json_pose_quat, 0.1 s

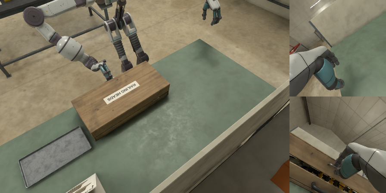R 542 -471 107, 92 2 -39, 39 1 92, 2, tips 21 45 154, 30 68 154, 5 68 154. L 661 296 301, 0 -1 -100, -100 -1 0, 60, tips 21 -18 153, 30 -98 155, 6 -99 155. Base. Camera 1421 -769 1056, -51 33 -79, 58 81 -4
{"right": {"position": [0.542, -0.471, 0.107], "rotation": [0.386, 0.582, 0.597, 0.395], "gripper": 0.002, "thumb": [0.021, 0.045, 0.154], "index": [0.030, 0.068, 0.154], "middle": [0.005, 0.068, 0.154]}, "left": {"position": [0.661, 0.296, 0.301], "rotation": [0.004, 0.709, -0.705, 0.001], "gripper": 0.060, "thumb": [0.021, -0.018, 0.153], "index": [0.030, -0.098, 0.155], "middle": [0.006, -0.099, 0.155]}, "base": [0.000, 0.000, 0.000]}

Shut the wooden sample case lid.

{"right": {"position": [0.539, -0.469, 0.101], "rotation": [0.390, 0.580, 0.595, 0.398], "gripper": 0.000, "thumb": [0.025, 0.073, 0.143], "index": [0.029, 0.052, 0.147], "middle": [0.006, 0.059, 0.150]}, "left": {"position": [0.661, 0.297, 0.302], "index": [0.030, -0.097, 0.155], "middle": [0.006, -0.099, 0.154]}}
